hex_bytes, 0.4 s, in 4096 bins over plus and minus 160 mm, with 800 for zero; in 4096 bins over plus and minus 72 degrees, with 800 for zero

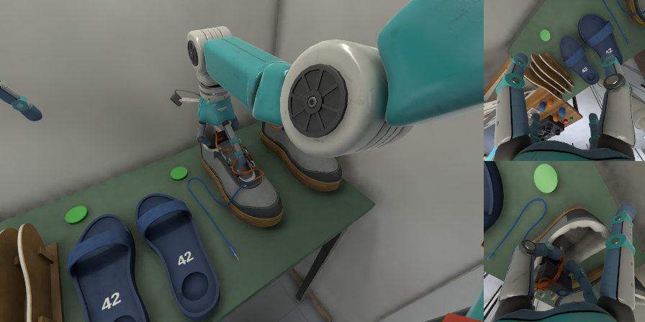R -55 360 433, 0 100 1, 81 0 58, 14, tips 0 -14 111, 90 0 114, 0 14 111, -96 0 109. L -309 150 193, 0 100 0, 81 0 59, 126, tips 0 73 123, 73 0 123, 0 -73 123, -73 0 123. Base. Head -36 44. Camera 462, 0 70 71, 100 0 0

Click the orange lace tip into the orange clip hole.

7FC802800800800800F2B80083980081D8007EB8007C5801800800800800800800800800800000800800800800800800800800800800800800800800800800800
